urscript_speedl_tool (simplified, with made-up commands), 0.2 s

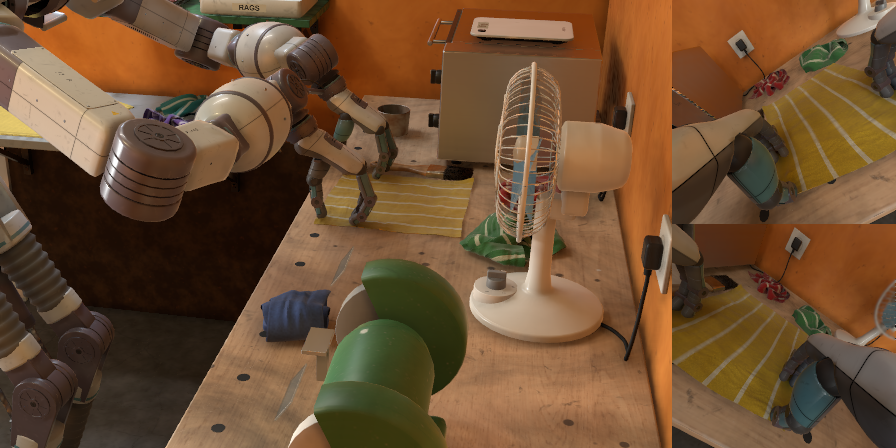R 11 741 1674, -3 100 0, 98 3 -19, 44, tips 21 25 153, 30 90 154, 6 90 154. L 61 742 1900, -2 100 -1, -98 -1 19, 45, tips 21 -26 153, 30 -91 155, 6 -91 154. Base. Camera 1614, 0 42 91, 100 -1 0

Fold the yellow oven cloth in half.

right: speedl(in_tool([-0.002, -0.003, 0.016, 0.00, 0.00, 0.00]), a=5)
right: rq_move(160)
right: set_thumb([0.000, 0.000, 0.000])
right: set_index([0.000, 0.000, 0.000])
right: set_middle([0.000, 0.000, 0.000])
left: speedl(in_tool([-0.001, 0.001, 0.013, 0.00, 0.00, 0.00]), a=5)
left: rq_move(159)
left: set_thumb([0.000, 0.000, 0.000])
left: set_index([0.000, 0.000, 0.000])
left: set_middle([0.000, 0.000, 0.000])
set_base([0.000, 0.000, 0.00])
